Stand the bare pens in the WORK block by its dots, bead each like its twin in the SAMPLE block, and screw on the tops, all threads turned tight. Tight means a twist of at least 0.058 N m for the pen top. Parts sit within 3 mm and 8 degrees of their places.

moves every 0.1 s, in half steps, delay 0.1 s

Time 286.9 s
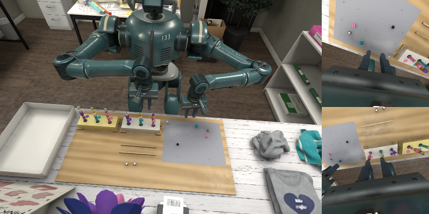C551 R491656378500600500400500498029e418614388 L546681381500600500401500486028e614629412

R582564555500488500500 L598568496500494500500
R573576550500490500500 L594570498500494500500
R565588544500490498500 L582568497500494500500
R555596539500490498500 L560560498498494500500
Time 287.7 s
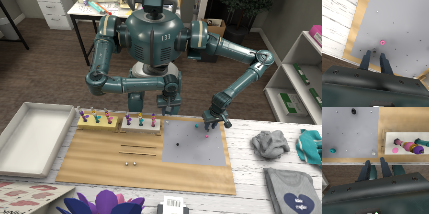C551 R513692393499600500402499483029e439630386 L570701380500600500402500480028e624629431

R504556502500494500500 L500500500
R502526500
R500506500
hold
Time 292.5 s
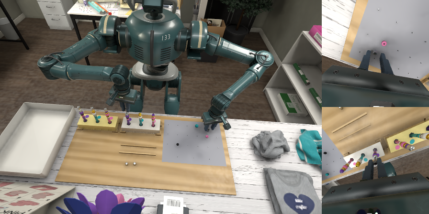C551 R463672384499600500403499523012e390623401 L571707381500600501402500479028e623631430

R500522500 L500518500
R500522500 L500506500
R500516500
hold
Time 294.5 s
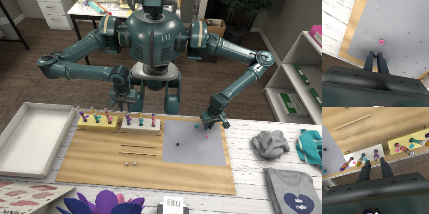C551 R463669382500600500401500511028e391622401 L567702381500600500404500473013e623629429

R505504414500440498500 L402434500500460500500
R506536397500432500500 L394436503500456500500
R505556393500426500500 L392440503500456500500
R505568395500424500500 L392442501502456500500e428496406
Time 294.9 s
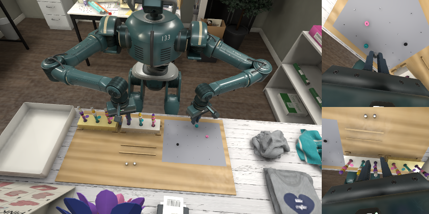C551 R464671363500600500405500468028e396622397 L546688381500600500416500446013e616631415

R506576399500422500500 L390442501502456500500e420490409
R504582406498422500500 L388444501500456500500e408490414
R504590412498424498500 L386448501500456502500e401488422
R503586426498432498500 L386452501500456502500e393482431
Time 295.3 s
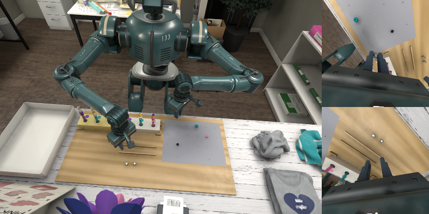C551 R465687343500600501437501423028e407628392 L522676382501600500437501422013e599630396

R503574448498444500500 L388454501500456500500
R502552470498462500500 L398466502500460500500
R501526488498482500500 L420482501500470502500
R500508498498494500500 L450496501500480502500
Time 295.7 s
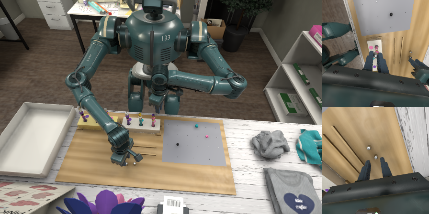C551 R465701333501600501467501406028e417635389 L500668382501600500462501407013e576626383

R502502500 L478502499
R500502500
L500502500
hold
hold
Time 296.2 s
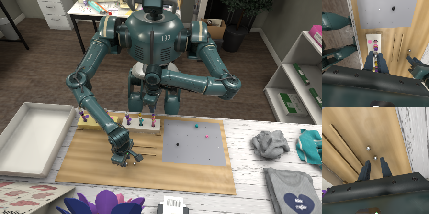C551 R466701333500600500468500405028e417635389 L495668382500600500468500405013e569626381

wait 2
L502514498
L502526496
L502526498
L500516500
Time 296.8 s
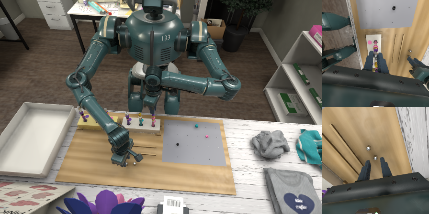C551 R466701333500600500468500405028e417635389 L495671381500600500468500405013e570627381

L500512500
L500510500500508500500
L500506500500548500500
L502504500500594500500
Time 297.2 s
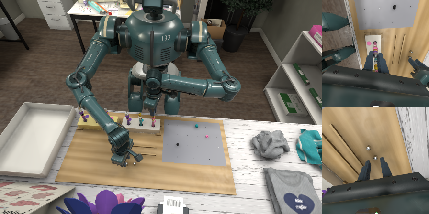C551 R465701333500600500468500405028e417635389 L496673381500600500466500406013e570628381

L502504500500618500500
L502504500498624500500
L502504500498622500500
L502504500498624500500
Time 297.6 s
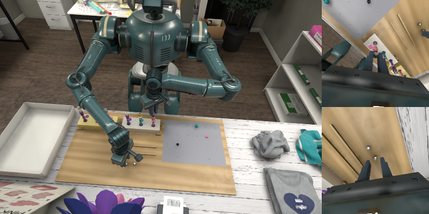C551 R465701333500600500468500405028e417635389 L496673381500600500406500465013e571628381

L500504500500624500500
L500504500500624500500
L500504500500624500500
L502504500498626500500
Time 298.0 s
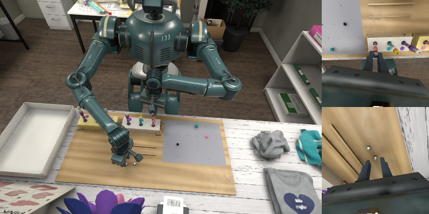C551 R465701333500600500468500405028e417635389 L496673381500600500414500551013e571627381

L502504500498624500500
L500504500498622500500
L500504500500624500500
L500504500500624500500
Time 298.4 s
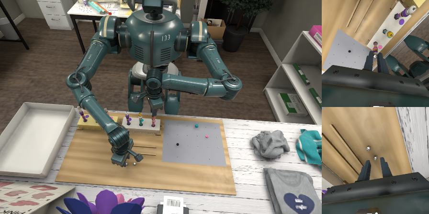C551 R466701333500600500468500405028e417635389 L496673381500600500475500597013e571627381

L502504500500624500500
L502504500498624500500e498494500
L500504500498624500500
L500504500500622500500
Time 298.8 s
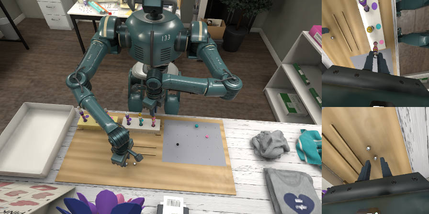C551 R466701333500600500468500405028e417635389 L496674381499600500559500580013e571626381

L500504498500624500500
L500504498498624500500
L500504500498624500500
L500504500498624500500
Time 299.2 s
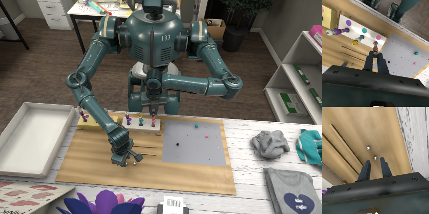C551 R466701333500600500468500405028e417635389 L496674381499600500600501505013e571625381

L500504500500622500500
L500504500500624498500
L500504502498624498500
L500504502498616500500
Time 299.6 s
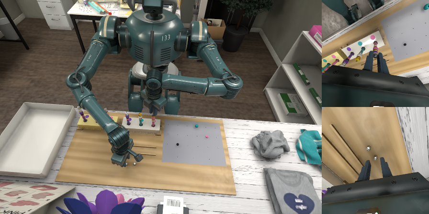C551 R466701333500600500468500405028e417635389 L496674381500600500567500426013e571625381

L500504500500574500500
L502504500500530500500
hold
hold
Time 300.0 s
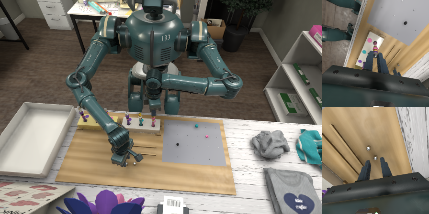C551 R466701333500600500468500405028e417635389 L496674381499600500518500402013e571625381

L500504500502500498512
hold
L500504500500500500500
hold
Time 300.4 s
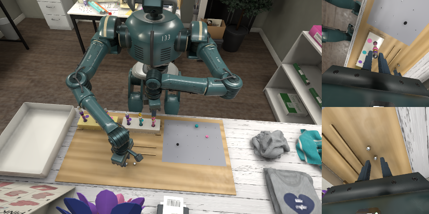C551 R465701333500600500468500405028e417635389 L496674381500600500517500401025e571625381

L500500500500492500500
L500498500500450500500
L500498500500406500500e502492500
L500496500500382500500
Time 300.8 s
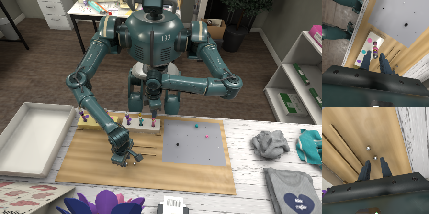C551 R466701333500600500468500405028e417635389 L496674381500600500540500408025e571625381

L500496500502378500500
L500496500502378500500
L502498500502378500500
L500500500502378500500
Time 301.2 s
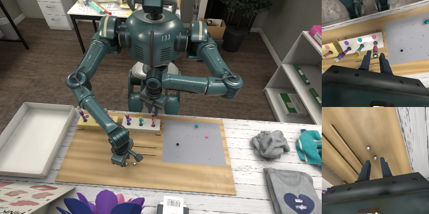C551 R465701333500600500468500405028e417635389 L496673381500600500593500462025e571624381

L500500500500376500500
L500500500500376500500
L500500500502378500500
L500500500502378500500
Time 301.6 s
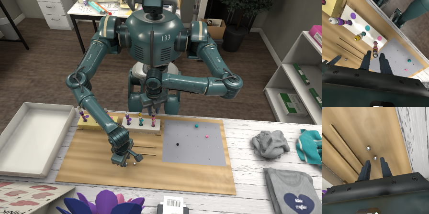C551 R465701333500600500468500405028e417635389 L496673381500600500582500558025e571625381

L500500500500376500500
L500500500500376500500
L500500500502378500500
L500500500502378500500
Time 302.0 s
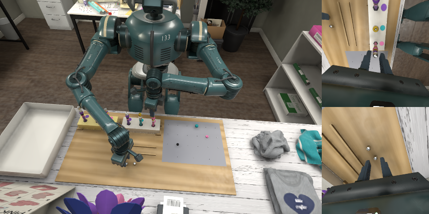C551 R466701333500600500468500405028e417635389 L496673381500600500517500599025e571626381

L500500500502378498500
L500500500500378498500
L500500500500378500500e500496500
L500500502500378500500
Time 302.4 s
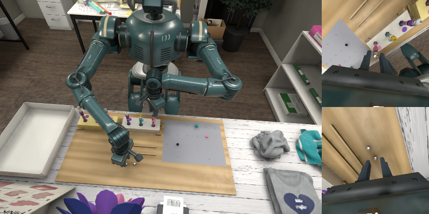C551 R466701333500600500468500405028e417635389 L496673381500600500427500568025e571626381

L500500500502376500500
L500500500502378500500
L500500500500376500500
L500500500500376500500
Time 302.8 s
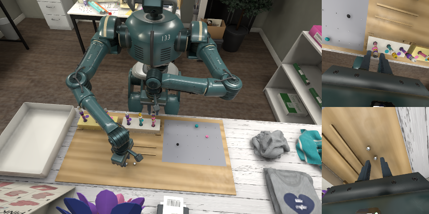C551 R466701333500600500468500405028e417635389 L496673381500600500400500496025e571626381

L500500500502378500500
L500500500502378500500
L500500500500386498500
L500500500500426498500
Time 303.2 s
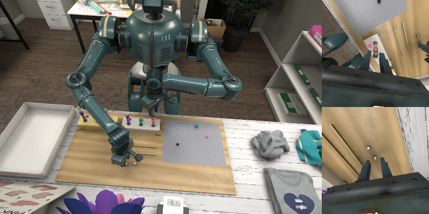C551 R466701333500600500468500405028e417635389 L496673381499600500441500420025e571627381

hold
hold
hold
L500500500500500500484
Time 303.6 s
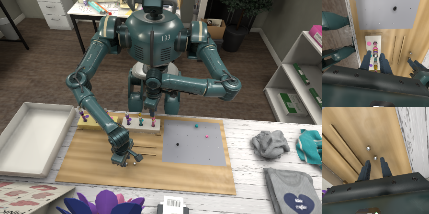C551 R466701333500600500468500405028e417635389 L496673381500600500470500405025e570627381

hold
hold
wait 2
L500500500500500500495
L500502500500526500500
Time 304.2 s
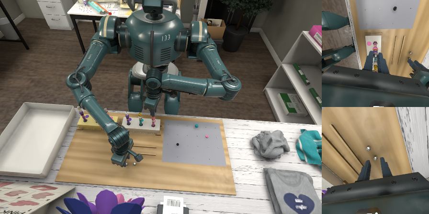C551 R466701333500600500468500405028e417635389 L496673381500600500470500405014e570627381

L500502500500574500500
L500504500500610500500
L500506500500620502500
L500506500500622502500
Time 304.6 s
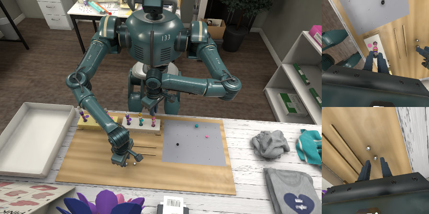C551 R466701333500600500468500405028e417635389 L496673381500600500423500436014e571627381

L500506500498622500500
L500506500498622500500
L500506500500624500500
L500506500500624500500e504490500
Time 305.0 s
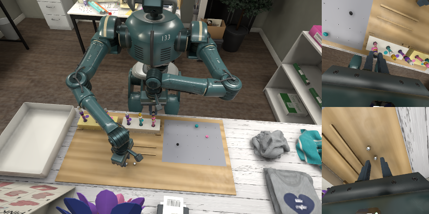C551 R465701333500600500468500405028e417635389 L496673381500600500402500519014e571627381

L500506500500624500500
L502506500498624500500
L502506500500622500500
L502506500500622500500
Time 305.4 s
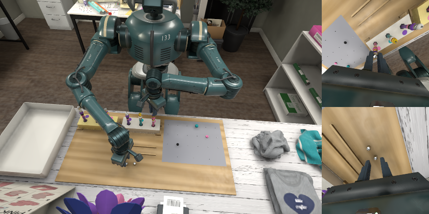C551 R465701333500600500468500405028e417635389 L496673381500600500444500583014e571625381

L500506500500622500500
L500506500498622500500
L500506500498624500500
L502506500500624500500
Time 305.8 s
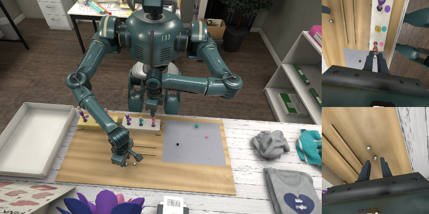C551 R466701333500600500468500405028e417635389 L496673381500600500529500596014e571625381

L502506500500622500500
L500506500500622500500
L500506500498624500500
L500506500498622500500
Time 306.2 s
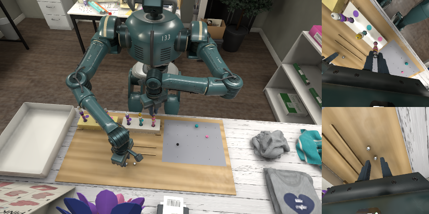C551 R466701333500600500468500405028e417635389 L496673381499600500593500537014e571625381

L502506500500622500500
L502506500500624500500
L500506500500624500500
L500506500498624500500
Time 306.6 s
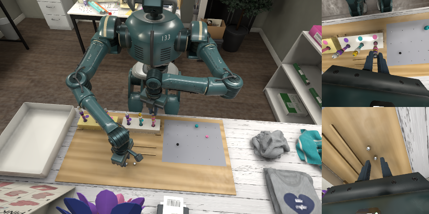C551 R466701333500600500468500405028e417635389 L496673381499600500581501442014e571625381

L500506500498622500500
L502506500498594498500
L502506500500550498500
hold
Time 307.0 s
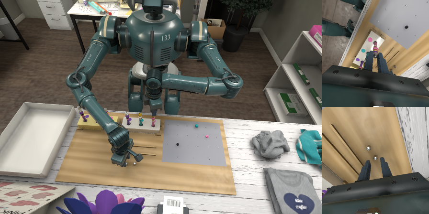C551 R466701333500600500468500405028e417635389 L496673381500600500524500403014e571624381

hold
hold
L500506500500498500512
hold
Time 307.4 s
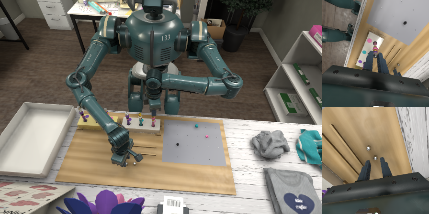C551 R466701333500600500468500405028e417635389 L496673381500600500517500401014e571624381

hold
L500500502
L500498502500474500500
L500496500500426500500
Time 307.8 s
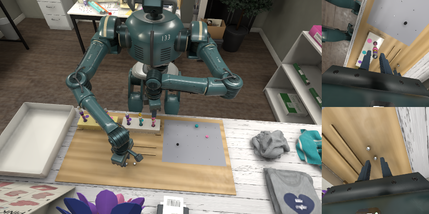C551 R466701333500600500468500405028e417635389 L496674381500600500519500402026e571625381

L500496500502390500500e502492500
L500498500502378500500
L500498500500378500500
L500498498500378500500
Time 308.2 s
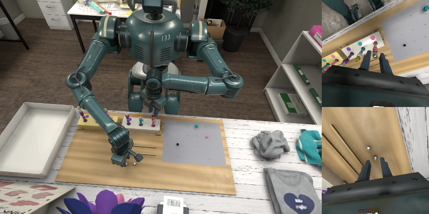C551 R466701333500600500468500405028e417635389 L496674381500600500582500443026e571624381

L500500500502376500500
L500500500502376500500
L500500500500378500500
L500500500500378500500
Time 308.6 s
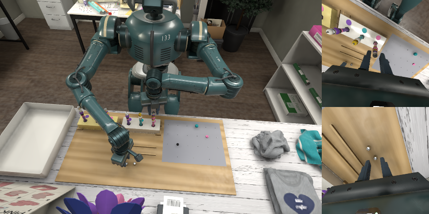C551 R466701333500600500468500405028e417635389 L496673381500600500596500529026e571624381

L500502500502378500500
L500500500502376500500
L500500500502376500500
L500500500500376500500
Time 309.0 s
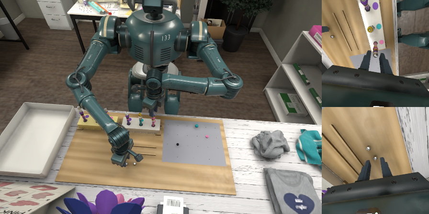C551 R466701333500600500468500405028e417635389 L496673381500600500527500596026e571625381

L500500500500378500500
L500500500500376500500
L500500500502378500500
L500500500502376500500e500498500
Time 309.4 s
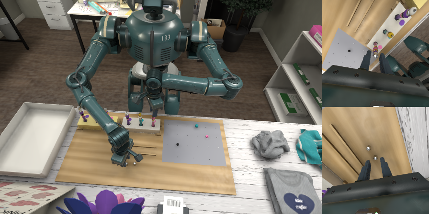C551 R466701333500600500468500405028e417635389 L496673381500600500452500587026e571625381

L500500500502378498500
L500500500500378498500
L500500500500378500500
L500500500500378500500
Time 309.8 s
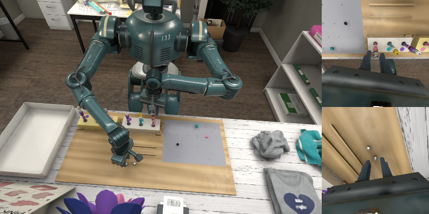C551 R465701333500600500468500405028e417635389 L496673381500600500401500517026e571625381

L500500500502378500500
L500500500502376500500
L500500500500376500500
L500500500500378500500e502496500
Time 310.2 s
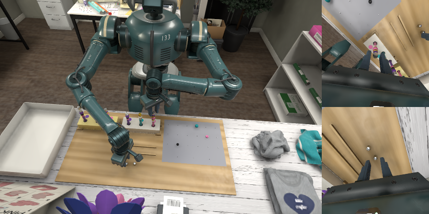C551 R465701333500600500468500405028e417635389 L496673381500600500425500434026e571626381

L500500500502404500500
L500500500502450500500
hold
hold
